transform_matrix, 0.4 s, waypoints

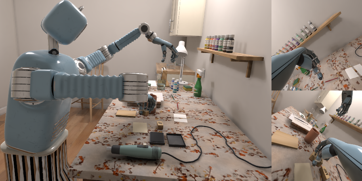R 445 290 76, 5 6 -100, 52 85 8, 24, tips 17 71 126, 25 112 128, 7 111 127, -11 109 123, -28 109 106. L 578 550 335, 0 1 -100, -98 -18 0, 46, tips 16 -58 128, 25 -121 127, 7 -120 127, -11 -121 122, -27 -124 106. Camera 474 -767 460, -7 97 -25, 100 8 4
right matrix: -0.853 0.519 0.046 0.445 0.521 0.851 0.062 0.290 -0.007 0.077 -0.997 0.076; gripper: 0.024; thumb: 0.017 0.071 0.126; index: 0.025 0.112 0.128; middle: 0.007 0.111 0.127; ring: -0.011 0.109 0.123; little: -0.028 0.109 0.106
left matrix: 0.175 -0.985 -0.001 0.578 -0.984 -0.175 0.012 0.550 -0.012 -0.001 -1.000 0.335; gripper: 0.046; thumb: 0.016 -0.058 0.128; index: 0.025 -0.121 0.127; middle: 0.007 -0.120 0.127; ring: -0.011 -0.121 0.122; little: -0.027 -0.124 0.106

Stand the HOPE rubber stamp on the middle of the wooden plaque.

right matrix: -0.961 0.275 0.023 0.361 0.276 0.958 0.084 0.389 0.001 0.087 -0.996 0.074; gripper: 0.009; thumb: 0.017 0.080 0.124; index: 0.024 0.104 0.126; middle: 0.007 0.107 0.126; ring: -0.011 0.107 0.123; little: -0.028 0.108 0.106
left matrix: 0.174 -0.985 -0.001 0.578 -0.985 -0.174 0.010 0.550 -0.010 -0.001 -1.000 0.335; gripper: 0.047; thumb: 0.016 -0.058 0.127; middle: 0.007 -0.121 0.127; ring: -0.011 -0.121 0.123; little: -0.027 -0.123 0.106
